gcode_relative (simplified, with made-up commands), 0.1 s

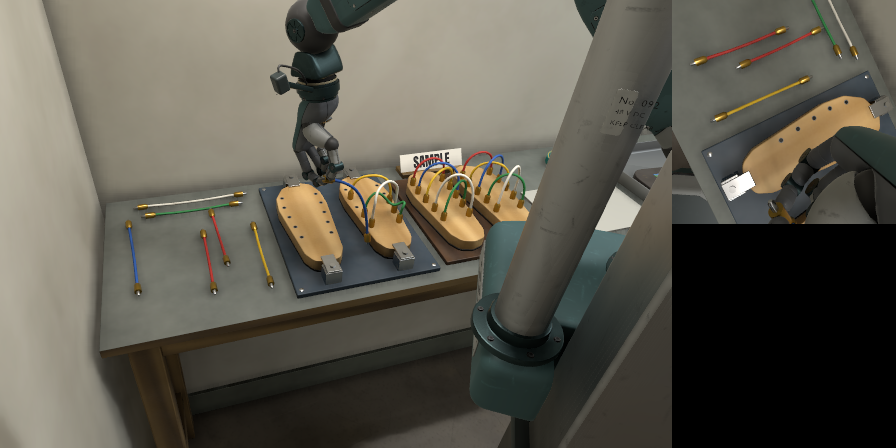R 215 441 171, -40 -60 -69, 43 55 -72, 1, tips 17 34 106, 20 56 108, 7 45 62. Base. Camera -436 279 612, 77 18 -61, 27 -96 6

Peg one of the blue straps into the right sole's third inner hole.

G91 G1 X-6.0 Y8.1 Z-18.1 A-0.1 B0.2 C0.6 S0.0
M100 (thumb) -0.1 -3.7 1.9
M100 (index) 0.0 2.7 2.1
